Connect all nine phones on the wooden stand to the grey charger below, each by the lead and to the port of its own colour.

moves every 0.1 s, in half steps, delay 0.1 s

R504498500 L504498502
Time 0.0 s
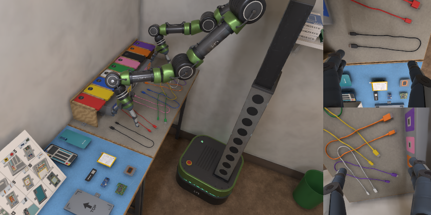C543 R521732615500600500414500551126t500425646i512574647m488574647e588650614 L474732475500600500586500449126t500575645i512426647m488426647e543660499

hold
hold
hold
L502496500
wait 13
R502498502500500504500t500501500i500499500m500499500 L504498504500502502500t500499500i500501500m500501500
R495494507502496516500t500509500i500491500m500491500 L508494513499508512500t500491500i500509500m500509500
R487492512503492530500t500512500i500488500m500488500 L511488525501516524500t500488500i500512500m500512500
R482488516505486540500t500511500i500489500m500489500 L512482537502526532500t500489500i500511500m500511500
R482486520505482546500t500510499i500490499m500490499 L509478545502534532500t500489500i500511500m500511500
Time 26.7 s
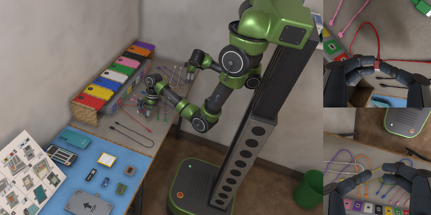C543 R564732571493600503499503400019t500481629i512517630m488517630e651695537 L492748510464590525533538414006t500512629i512488631m488488631e568699452

L476498529474542494500
L474498531472540492500
L472500532473540490500
L470500534471538488500
L466502536471536486500
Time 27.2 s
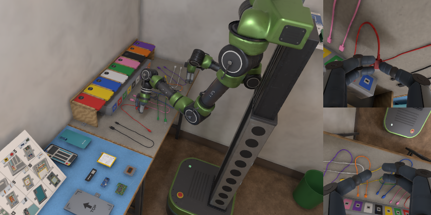C543 R564732571493600503499503400019t500481629i512517630m488517630e651695537 L487748516475595517507519402006t500512629i512488631m488488631e559694463

L462504540471534484500
L455508541471534480500
L449512543473536482500
L443516543479540485500
L441522541487540491500
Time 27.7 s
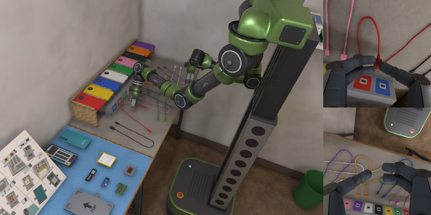C543 R564732571493600503499503400019t500481629i512517630m488517630e651695537 L478751524489599501483499401006t500512629i512488631m488488631e544683480

L444524533492536496500
L457520523498526500500
L473512510
hold
L498500498500502500500
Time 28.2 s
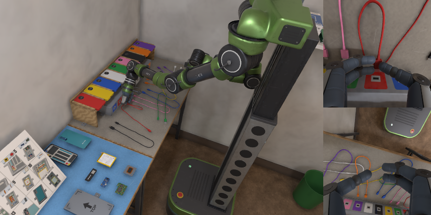C543 R564732571493600503499503400019t500481629i512517630m488517630e651695537 L469755530492600498464495407006t500512629i512488631m488488631e536673487

hold
L502498498
hold
L500500500
L490498503502500498500
L477496509502500496500
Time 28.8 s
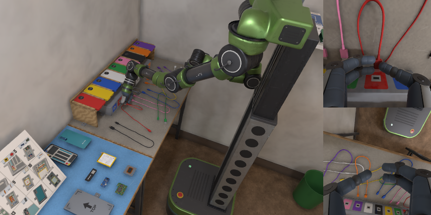C543 R564732571493600503499503400019t500481629i512517630m488517630e651695537 L468755530492600498463495407006t500512629i512488631m488488631e535672488

L475496509
L480496507
L488498503
L490498501
L492496502e464428532
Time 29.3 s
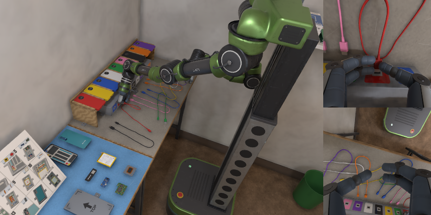C543 R564732571493600503499503400019t500481629i512517630m488517630e651695537 L464755532494600499463497407006t500512629i512488631m488488631e529662493

L492494500e458408540
L494494500502502500500
L494494500
hold
hold
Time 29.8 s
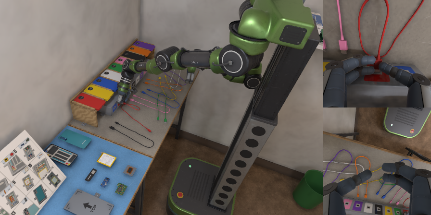C543 R564732571493600503499503400019t500481629i512517630m488517630e651695537 L464755532495600499463497407006t500512629i512488631m488488631e523648499

hold
hold
hold
L504496498500500500500
hold
hold
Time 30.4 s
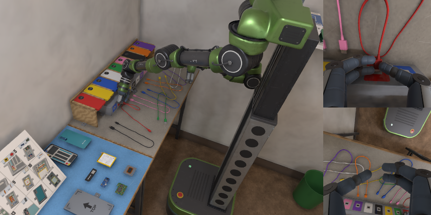C543 R564732571493600503499503400019t500481629i512517630m488517630e651695537 L464755532495600499462497407006t500512629i512488631m488488631e522648500

hold
hold
hold
B495500500
B490500500
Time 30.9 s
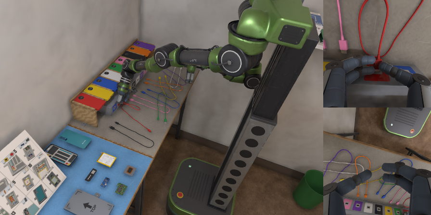C543 R564732571494600503499503400019t500481629i512517630m488517630e652695537 L464755532495600499463497407006t500512629i512488631m488488631e523647499

B490500500
hold
hold
hold
L496504500
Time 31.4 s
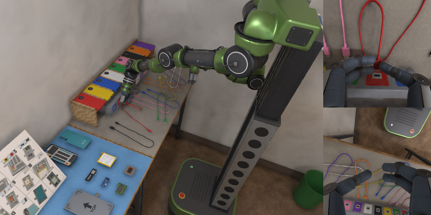C543 R568732570493600503499503400019t500481629i512517630m488517630e654695536 L467754531494600499462497407006t500512629i512488631m488488631e525647498

hold
hold
hold
hold
hold
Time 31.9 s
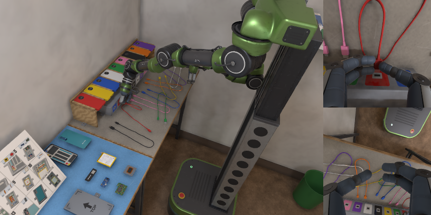C543 R568732570493600503499503400019t500481629i512517630m488517630e654695536 L467754531494600499462497407006t500512629i512488631m488488631e525647499

hold
hold
hold
L502498496
hold
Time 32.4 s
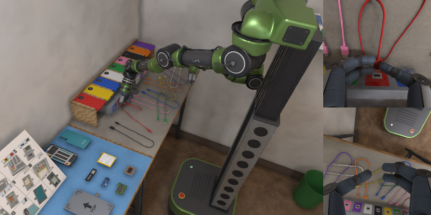C543 R567732570493600503499503400019t500481629i512517630m488517630e654695536 L467755531495600499462497407006t500512629i512488631m488488631e525647499

hold
L500502496
L498504496500500502500
L498508494e521556477
L498506492e528568472
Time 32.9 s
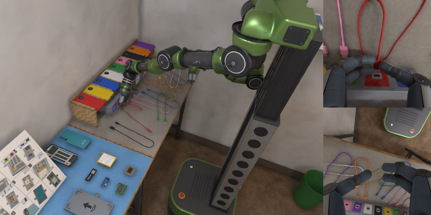C543 R567732570493600503499503400019t500481629i512517630m488517630e654695536 L466755531494600499462497407006t500512629i512488631m488488631e526651497

L503506486500500502500e534582462
L507504480e539582458
L513502477500500502500
L518498473500500502500
L522494471
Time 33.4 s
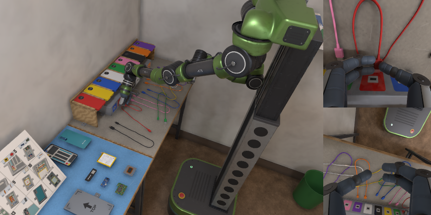C543 R567732570493600503499503400019t500481629i512517630m488517630e654695536 L467757528493600498463496407006t500512629i512488631m488488631e534668489

L524490469500500502500
L526488471
L524488473
L517490481
L511494487
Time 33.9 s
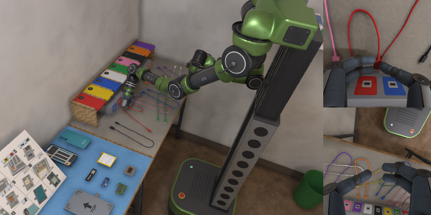C543 R567732570493600503499503400019t500481629i512517630m488517630e654695536 L472755523492600498462496407006t500512629i512488631m488488631e542679481

hold
hold
hold
hold
B502498500
B510491500
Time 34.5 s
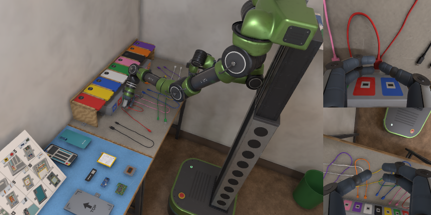C543 R567732570493600503499503400019t500481629i512517630m488517630e654695537 L472755522492600498463495407006t500512629i512488631m488488631e543680480

B519483500
B521481500
B514488500
hold
hold
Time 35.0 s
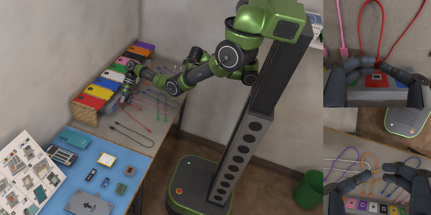C543 R561733582494600502499502400019t500481629i512517630m488517630e649695546 L466756533493600497463495407006t500512629i512488631m488488631e538680489

hold
hold
hold
hold
hold
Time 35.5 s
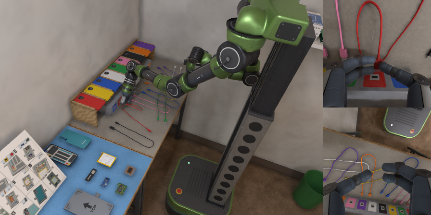C543 R563732578493600503499503400019t500481629i512517630m488517630e649695545 L468754530492600499463496407006t500512629i512488631m488488631e538679489

hold
hold
hold
hold
hold
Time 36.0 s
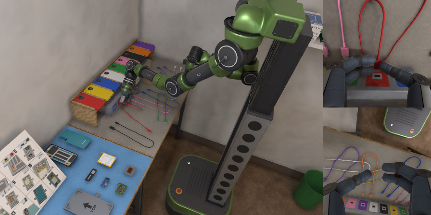C543 R563732579493600503499503400019t500481629i512517630m488517630e650695545 L468754531492600498463495407006t500512629i512488631m488488631e538680489

L498500500500500498500
L490502503500500492500
L484502505501500486500
L482500505501498488500
L484498503
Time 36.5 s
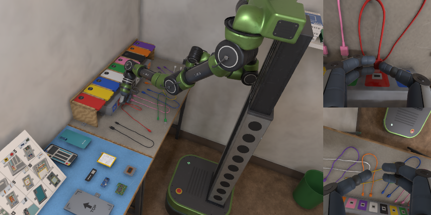C543 R562732579493600503499503400019t500481629i512517630m488517630e649695545 L466755531497600498462497407006t500512629i512488631m488488631e533675491

L488498503
L492498504
L492496504
L488496503
L486496505
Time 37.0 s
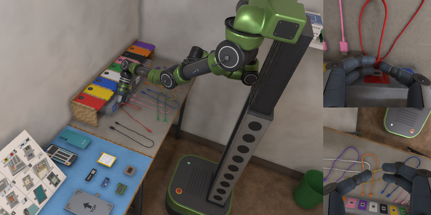C543 R563732579493600503499503400019t500481629i512517630m488517630e649695545 L464755532499600498463498407006t500512629i512488631m488488631e530671494

L484496507
hold
L492498502t500482486i500521486m500510495
L492496500t500489493i500517489m500507498
Lt500491496i500510496m500508498
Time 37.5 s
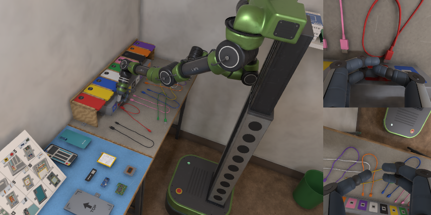C543 R563732579493600503499503400019t500481629i512517630m488517630e649695545 L463755533499600498462498407000t500500621i512498626m488498625e529670495

Lt500491495m500509497
Lt500490494i500510495m500510496
Lt500489492i500511493m500511495
L500500498500500500500t500489492
Lt500489492i500512493
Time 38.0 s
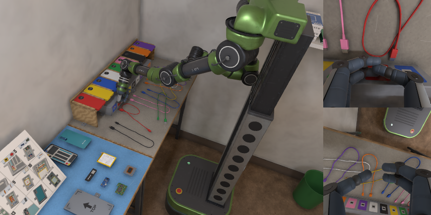C543 R563732579493600503499503400019t500481629i512517630m488517630e649695545 L463755533499600498462498408000t500500623i512498628m488499626e529670495

Lm500510495
L498500498
Lt500490492i500511493m500509496
Lt500492493i500509494m500507497
Lt500495495i500506496m500504498
Lt500498498i500504498m500502500
Lt500500499i500502499m500500501
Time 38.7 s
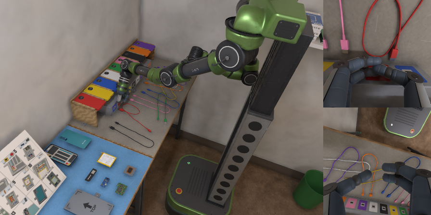C543 R563732579493600503499503400019t500481629i512517630m488517630e649695545 L463755533499600498461498408000t500501624i512498628m488499627e530670494

L498498498t500502500i500499500m500498502
L498492498t500506501i500496501m500494503
L500486498t500513503i500489502m500487504
L500484498t500517504i500485503m500483505
L502488500502500502500m500485503
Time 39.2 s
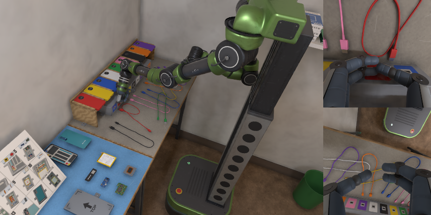C543 R562732579493600503499503400019t500481629i512517630m488517630e649695545 L463754532499600498462498408006t500513627i512489631m488490630e530671494

L510494499505506514500t500507502i500493501m500489502
L522500495508512527500t500502501m500493500
L531504490512518537500t500499501i500500499m500497500
L535504488512520537500m500501499
L527502490510514529500m500503499
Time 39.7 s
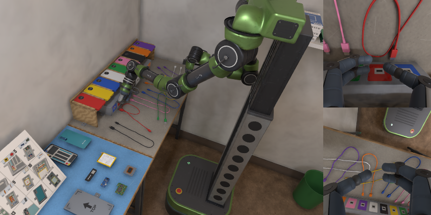C543 R563732579493600503499503400019t500481629i512517630m488517630e649695545 L466754532482598505454496411020t500519629i512483631m488480631e544685484

Lm500503500
Lm500503500
Lt500499501
Li500501500
hold
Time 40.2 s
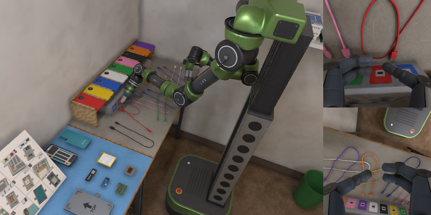C543 R562732579494600503499503400019t500481629i512517630m488517630e649695545 L468754532475597508452495412017t500518630i512483631m488483631e549688480

L499498488498498496500t500501500i500499500m500499500
L492500469496496492500t500501500
L481502457493492484500
L473508454491488477500
L472516462489486475500
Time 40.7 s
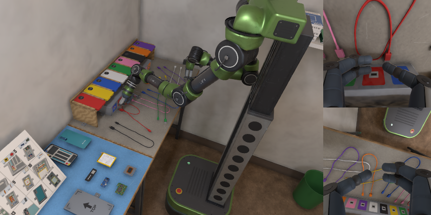C543 R563732579493600503499503400019t500481629i512517630m488517630e649695545 L466755526483598504455496411019t500519630i512482631m488483631e545687481

L475530474491488479500
L485536483495492486500
L492536492
L498526492
L497514490
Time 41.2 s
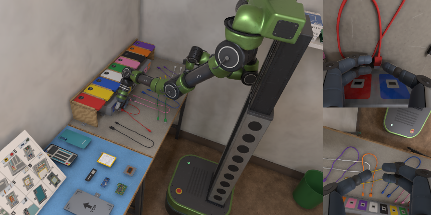C543 R562732579493600503499503400019t500481629i512517630m488517630e649695545 L462762523493600500460497409019t500519630i512482631m488483631e536680485

L495506484
L493500480
L493500478
L491498477
L493498480
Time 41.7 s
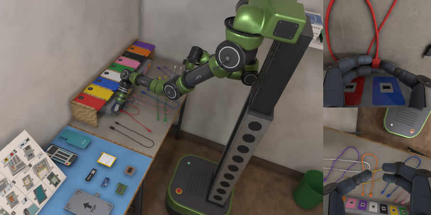C543 R562732579493600503499503400019t500481629i512517630m488517630e649695545 L460763519493600500460497409019t500519630i512482631m488482631e536681483

hold
L500496494
L504490502
L508486504
L508482504
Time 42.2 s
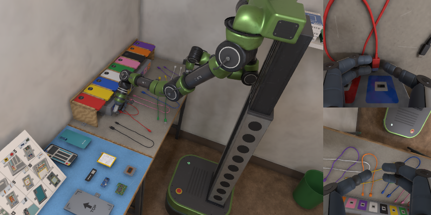C543 R562732579493600503499503400019t500481629i512517630m488517630e649695545 L460762518492600500460497409019t500519630i512482631m488482631e536682482

L506484500
hold
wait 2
L502498500
hold
hold
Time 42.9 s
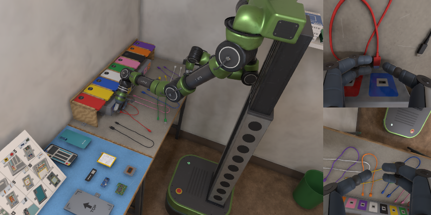C543 R562732579493600503499503400019t500481629i512517630m488517630e649695545 L461760519492600500460497409019t500519630i512482631m488482631e537682482

hold
L502504498500502500500
L502512498500504500500
L502516498
L502516500
hold
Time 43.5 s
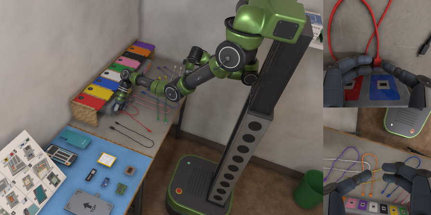C543 R563732579493600503499503400019t500481629i512517630m488517630e649695545 L461762519493600500458497409019t500519630i512482631m488482631e537682482

hold
hold
L502500498t500495500i500505500m500505500
hold
Lt500495500i500506500m500505500
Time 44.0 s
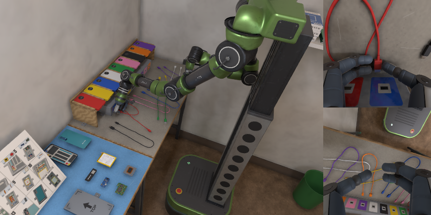C543 R563732579493600503499503400019t500481629i512517630m488517630e649695545 L461763519493600500458497409013t500515630i512485631m488485631e537682483

Lt500495500i500506500m500506500
Lt500500499i500501499
Lt500499499i500502499m500501499
Lt500496497i500504497m500503497
Lm500502498
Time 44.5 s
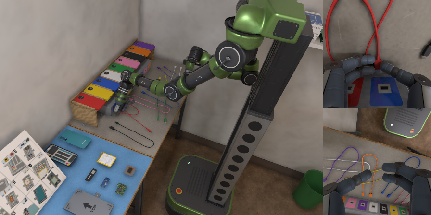C543 R563732579493600503499503400019t500481629i512517630m488517630e649695545 L461763519492600500458497409007t500513629i512488631m488489631e537682483

Lt500496498
Lt500496498i500504498m500503498
Lt500495498
Lm500504498
Lt500494497i500505498
L502492496
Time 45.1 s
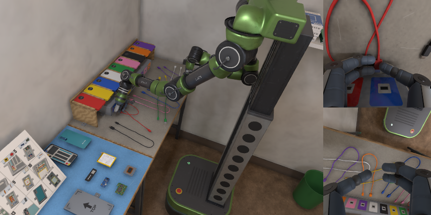C543 R563732579493600503499503400019t500481629i512517630m488517630e649695545 L461763519492600500458497409007t500512629i512488631m488489630e537682483

L506476496t500493496i500506497m500505497
L519458491
L541440484t500492496i500506497m500506497
L560436496500498502500
L575440525500494500500t500491495i500507496m500507496
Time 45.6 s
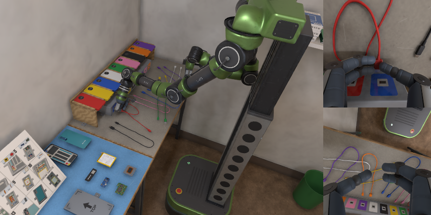C543 R562732579494600503499503400019t500481629i512517630m488517630e649695545 L465756517492600500458497409006t500512629i512489631m488489630e543687478

L557462552500492500500
L520494569498492498500t500490494i500508496m500508496
L484518565
L465528550t500489492i500509495m500509495
L468524530
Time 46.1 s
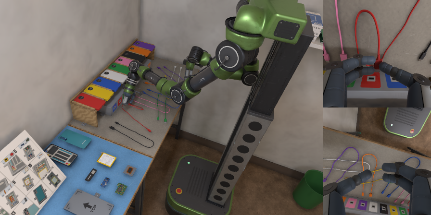C543 R562732579493600503499503400019t500481629i512517630m488517630e649695545 L470753529493600498462496408006t500512629i512489631m488489630e541682486

L481512513
Lt500487492i500510495m500510495
hold
Lt500486491i500511494m500511494
L500500498
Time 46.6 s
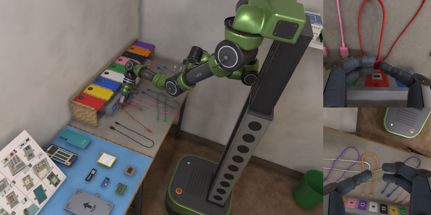C543 R563732579493600503499503400019t500481629i512517630m488517630e650695545 L467755531493600499462496408006t500512629i512488631m488489631e538679489

Lt500486490i500512493m500512493
hold
L494498502500498498500t500485489m500513492
L488496503498498496500
L484496505498498496500t500484488i500513492
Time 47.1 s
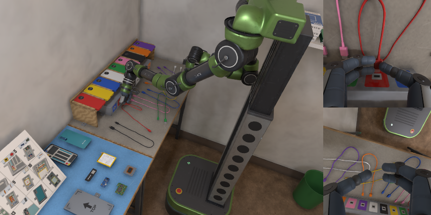C543 R562732579493600503499503400019t500481629i512517630m488517630e649695545 L467755531493600499463496407006t500512629i512488631m488489631e536678490

L486498503
L488498503t500483487i500514492m500514491
L490498501
L492496502
L492496502t500482486i500515491m500515491
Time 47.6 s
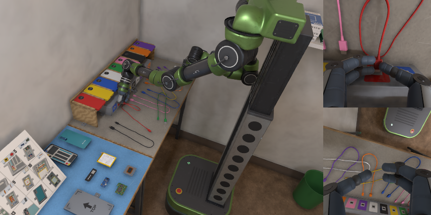C543 R563732579493600503499503400019t500481629i512517630m488517630e649695545 L464755532495600498463496407006t500512629i512489631m488488631e532673493

L490496503
L488496503t500481485m500516490
Li500516490
L490496503t500480484m500517489
hold
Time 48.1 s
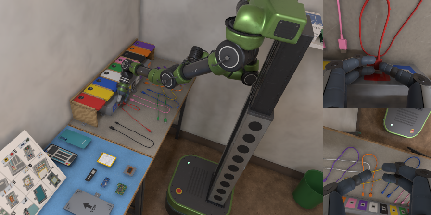C543 R563732579493600503499503400019t500481629i512517630m488517630e649695545 L463755532496600497463496407006t500512629i512488631m488488631e531672494

hold
hold
L496496502t500484489i500513493m500513493
L500498500t500494497i500505498m500505498
L502498498t500501500i500499500m500499500
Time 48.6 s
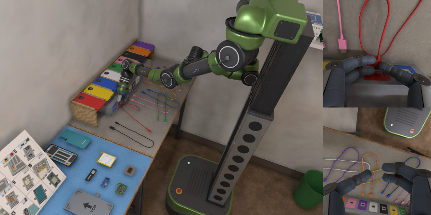C543 R563732579493600503499503400019t500481629i512517630m488517630e649695545 L463755532495600497463496407006t500512629i512489631m488489631e531672494

L502498498502500502500t500502500i500498500m500498500
L510500495505508510500t500504500i500496500m500496500
L521502491509516521500
L529504486512520527500t500503500m500496500
L531504486512522529500t500502500m500498500
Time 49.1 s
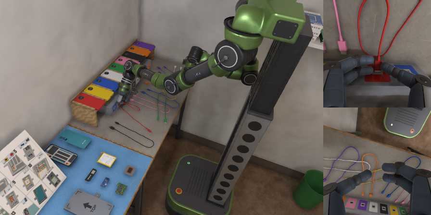C543 R562732579493600503499503400019t500481629i512517630m488517630e649695545 L465755532486599502457496410014t500516629i512485631m488485631e540682487

L524502493509516523500
L514500507i500499500
L503500512
L495500512
L494498508500500498500
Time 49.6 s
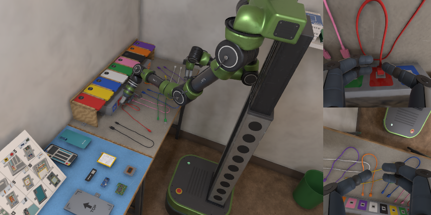C543 R562732579493600503499503400019t500481629i512517630m488517630e649695545 L467756532477597507452495413016t500517629i512484631m488484631e547687482

L492494508500500496500t500500501
L489494509
L487496509
L485496511500502498500
L485496511
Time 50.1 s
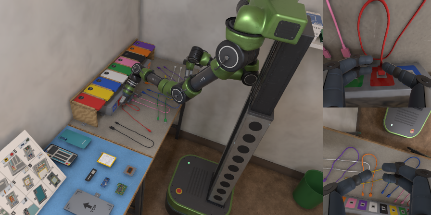C543 R563732579493600503499503400019t500481629i512517630m488517630e649695545 L467756533480598506452496412016t500517629i512484631m488484631e545685484

L483496513
L481498513t500499501
hold
hold
Lt500500501
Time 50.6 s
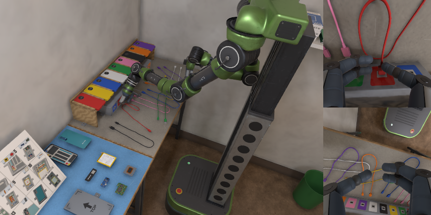C543 R563732579493600503499503400019t500481629i512517630m488517630e649695545 L467756533480598506452495412015t500516629i512484631m488484631e544684485

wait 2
L492496504
L502494496t500505502i500496500m500496500
L509478491t500506502
L519462485
L542448468t500505501
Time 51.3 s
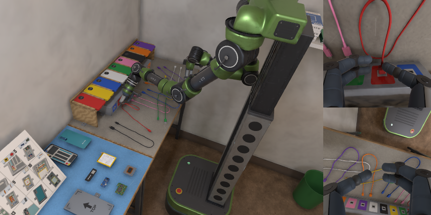C543 R562732579494600503499503400019t500481629i512517630m488517630e649695545 L467754533480598507451496413022t500520630i512481631m488481631e546687482

L569446448t500501499
L579452419498504498500t500499499
L574464394496506496500t500498499i500501500
L566474376496508494500t500494497i500504498m500503498
L562478369496508494500t500497500i500503500m500503500
